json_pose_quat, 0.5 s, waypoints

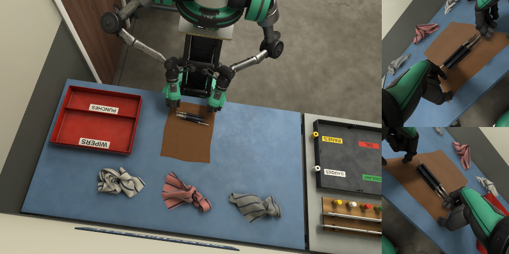R 389 -99 855, 0 0 -100, 97 24 0, 30, tips 15 25 124, 21 69 125, 4 70 126, -12 70 122, -28 72 110. L 393 87 854, 1 0 -100, -97 24 -1, 21, tips 15 -22 124, 15 -71 126, 6 -44 74, -10 -40 66, -21 -39 60. Base. Camera 997 -25 2083, -36 2 -93, -13 99 7
{"right": {"position": [0.389, -0.099, 0.855], "rotation": [0.001, 0.615, 0.788, 0.002], "gripper": 0.030, "thumb": [0.015, 0.025, 0.124], "index": [0.021, 0.069, 0.125], "middle": [0.004, 0.070, 0.126], "ring": [-0.012, 0.070, 0.122], "little": [-0.028, 0.072, 0.110]}, "left": {"position": [0.393, 0.087, 0.854], "rotation": [0.004, -0.618, 0.786, -0.003], "gripper": 0.021, "thumb": [0.015, -0.022, 0.124], "index": [0.015, -0.071, 0.126], "middle": [0.006, -0.044, 0.074], "ring": [-0.010, -0.040, 0.066], "little": [-0.021, -0.039, 0.060]}, "base": [0.000, 0.000, 0.000]}

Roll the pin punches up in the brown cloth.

{"right": {"position": [0.390, -0.099, 0.839], "rotation": [0.001, 0.615, 0.788, 0.003], "thumb": [0.015, 0.024, 0.124], "middle": [0.004, 0.070, 0.125], "little": [-0.027, 0.072, 0.110]}, "left": {"position": [0.392, 0.086, 0.841], "rotation": [0.005, -0.618, 0.786, -0.003], "gripper": 0.012, "thumb": [0.015, -0.026, 0.124], "index": [0.015, -0.065, 0.125], "middle": [0.006, -0.044, 0.073], "ring": [-0.010, -0.040, 0.065], "little": [-0.021, -0.039, 0.059]}}
